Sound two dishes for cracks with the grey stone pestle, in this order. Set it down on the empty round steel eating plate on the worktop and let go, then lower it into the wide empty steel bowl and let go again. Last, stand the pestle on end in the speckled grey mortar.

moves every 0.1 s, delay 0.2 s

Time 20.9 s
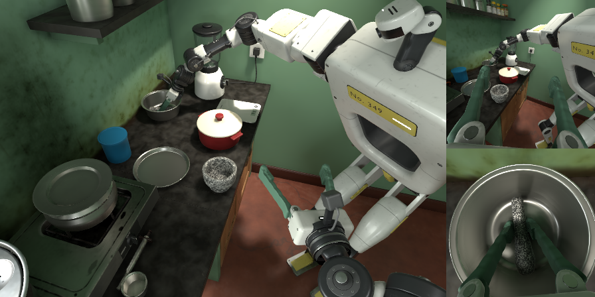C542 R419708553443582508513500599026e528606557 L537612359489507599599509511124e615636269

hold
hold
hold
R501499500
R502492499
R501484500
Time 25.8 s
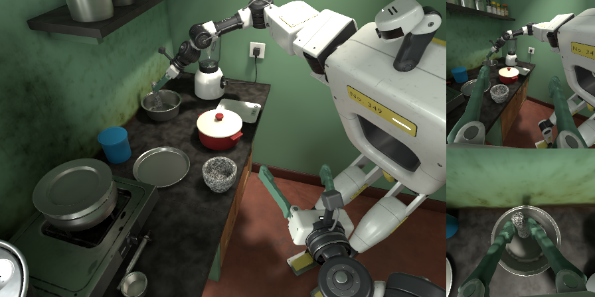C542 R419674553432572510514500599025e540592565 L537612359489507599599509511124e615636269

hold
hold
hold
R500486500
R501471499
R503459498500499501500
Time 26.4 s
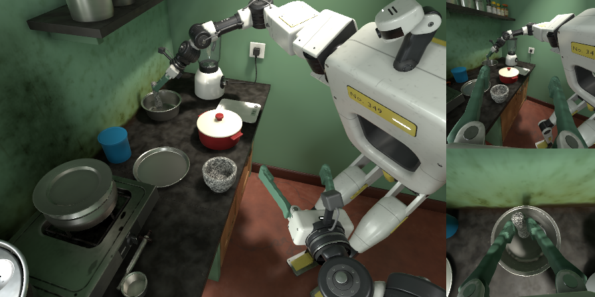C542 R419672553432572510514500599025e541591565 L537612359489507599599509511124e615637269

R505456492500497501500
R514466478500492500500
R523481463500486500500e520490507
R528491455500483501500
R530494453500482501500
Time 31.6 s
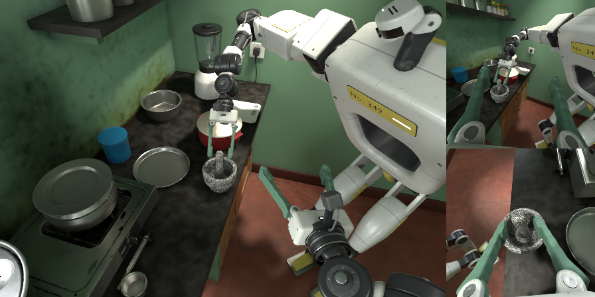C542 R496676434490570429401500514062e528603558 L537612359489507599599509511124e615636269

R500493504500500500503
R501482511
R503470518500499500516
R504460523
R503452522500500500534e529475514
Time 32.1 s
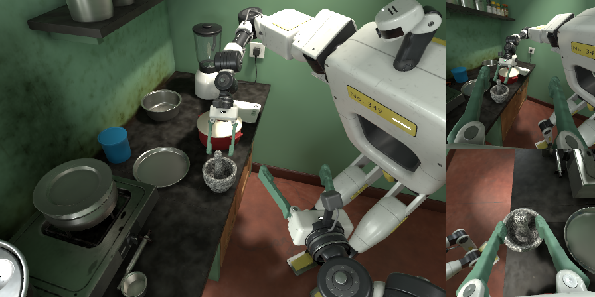C542 R496671437490570429401500514067e533597561 L537612359489507599599509511124e615636269

R502449517e525483511
R501454511500500499539
R500463507
R500476504
R500490502
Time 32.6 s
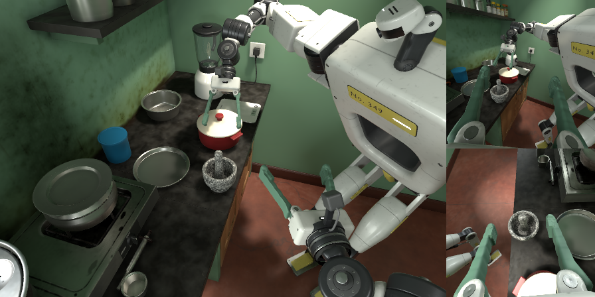C542 R498644447490570429401500514124e545588566 L537612359489507599599509511124e615636269

hold
hold
hold
hold
hold
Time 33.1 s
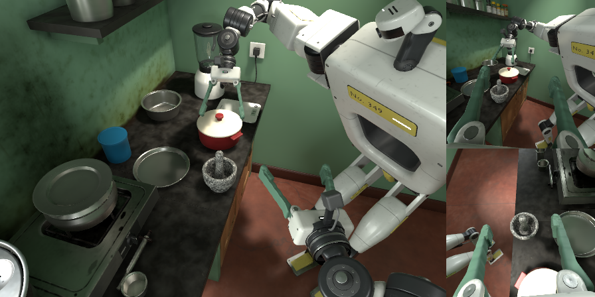C542 R498642447490570429401500514124e545587566 L537612359489507599599509511124e615636269

hold
hold
hold
hold
hold
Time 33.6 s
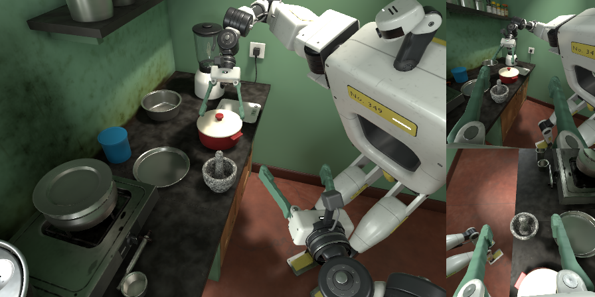C542 R498642447490570429401500514124e545587566 L537612359489507599599509511124e615636269

hold
hold
hold
hold
hold
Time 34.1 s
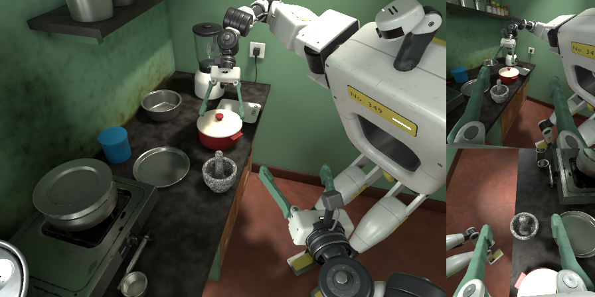C542 R498642447490570429401500514124e545587566 L537612359489507599599509511124e615636269

hold
hold
hold
hold
hold
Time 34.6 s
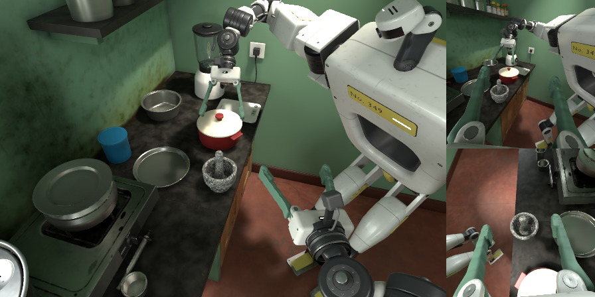C542 R498642447490570429401500514124e545587566 L537612359489507599599509511124e615636269

done
